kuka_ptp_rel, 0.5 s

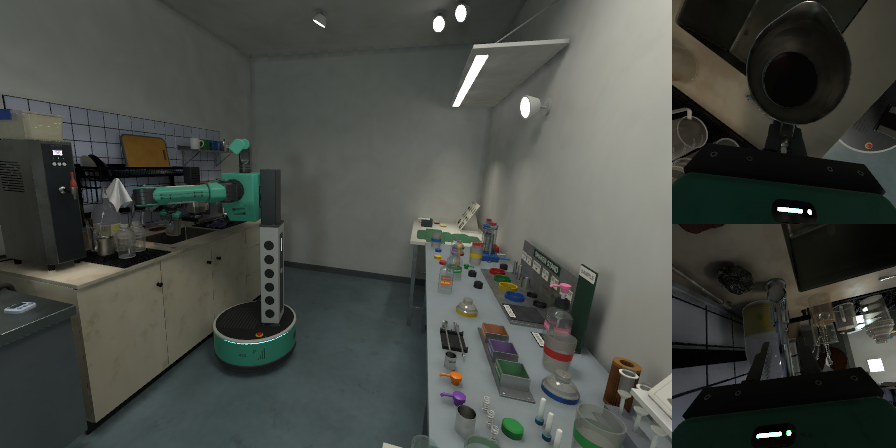R joints 77 32 -76 57 -58 53 -60, 832 -160 221, 32 75 -57, -92 39 -1, 36. L joints 88 42 -99 121 72 -69 4, 517 107 152, 21 -19 -96, -96 -22 -17, 8. Torso joints 641. Base. Camera -623 1944 605, 4 -98 -20, -100 -4 4

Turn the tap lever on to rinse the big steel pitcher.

R: PTP_REL {A1 0.24, A2 -0.47, A3 0.05, A4 -0.75, A5 0.05, A6 0.28, A7 -0.14}
L: PTP_REL {A1 0.24, A2 -14.28, A3 -0.48, A4 -14.40, A5 -6.17, A6 4.09, A7 -11.05}
L: GRIP(0.0)
SET_torso({t1 -2.3})
